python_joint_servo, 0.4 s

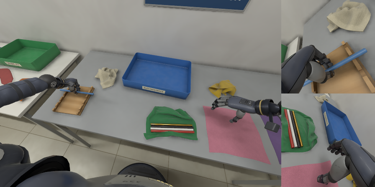R joints 5 71 -12 107 96 -56 -41, 458 -343 133, 5 6 -100, 60 80 8, 80, tips 15 0 124, 21 94 125, 4 94 125, -12 95 121, -28 95 107. L joints 53 75 -80 80 73 -27 19, 533 526 37, -1 0 -100, -100 -7 1, 11, tips 15 -31 125, 21 -57 127, 4 -58 126, -12 -57 120, -28 -52 109. Torso joints 786. Base. Head 10 52. Camera 124 13 640, 60 11 -79, 17 -98 0
right.servo_j([0.089, 1.240, -0.206, 1.870, 1.675, -0.973, -0.717])
right.gripper.move(0.080)
right.move_thumb(0.015, 0.000, 0.124)
right.move_index(0.021, 0.094, 0.125)
right.move_middle(0.004, 0.094, 0.125)
right.move_ring(-0.012, 0.095, 0.121)
right.move_little(-0.028, 0.095, 0.107)
left.servo_j([0.919, 1.316, -1.395, 1.403, 1.266, -0.472, 0.325])
left.gripper.move(0.011)
left.move_thumb(0.015, -0.031, 0.125)
left.move_index(0.021, -0.057, 0.127)
left.move_middle(0.004, -0.058, 0.126)
left.move_ring(-0.012, -0.057, 0.120)
left.move_little(-0.028, -0.052, 0.109)
torso.move(0.786)
base.move(0.000, 0.000, 0.000)
head.move(0.175, 0.909)

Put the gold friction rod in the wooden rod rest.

right.move_thumb(0.015, -0.001, 0.124)
left.gripper.move(0.021)
left.move_thumb(0.016, -0.029, 0.124)
left.move_index(0.021, -0.065, 0.126)
left.move_middle(0.004, -0.065, 0.126)
left.move_ring(-0.012, -0.065, 0.121)
left.move_little(-0.028, -0.064, 0.109)
head.move(0.177, 0.909)
